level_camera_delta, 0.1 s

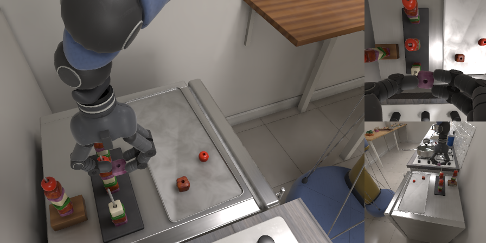R -137 508 335, 1 100 0, 96 -1 29, 23, tips 0 -23 159, 15 22 160, -15 22 160. Camera 1548, -1 74 67, 100 1 0

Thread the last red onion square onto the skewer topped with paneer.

R483485470500494502485t500503499i500498499m500498499
